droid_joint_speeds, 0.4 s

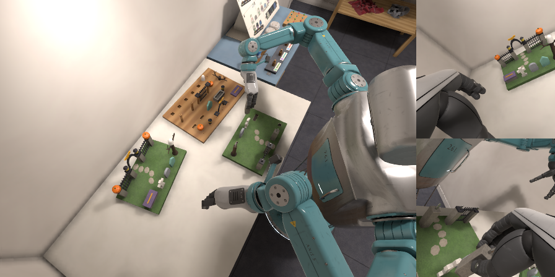R joints 116 83 -102 108 138 -72 -74, 413 -305 167, 1 21 -98, -1 98 21, 18, tips 14 31 125, 21 64 125, 4 63 125. L joints 136 38 -94 106 85 -85 69, 535 142 322, 0 0 -100, -100 0 0, 96, tips 15 12 123, 21 -106 124, 4 -106 125. Torso joints 207. Base. Camera 576 255 941, 2 -45 -89, -100 0 -2

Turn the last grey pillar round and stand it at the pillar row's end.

[-0.08, 0.01, 0.05, 0.20, 0.05, -0.39, -0.39, 0.97, 0.000, 0.000, 0.000, 0.000, 0.000, 0.000, 0.000, 0.000, 0.000, 0.00, 0.00, 0.00, 0.00, 0.00, 0.00, 0.00, 0.00, 0.000, 0.000, 0.000, 0.000, 0.000, 0.000, 0.000, 0.000, 0.000, 0.000, 0.000, 0.000, 0.000]
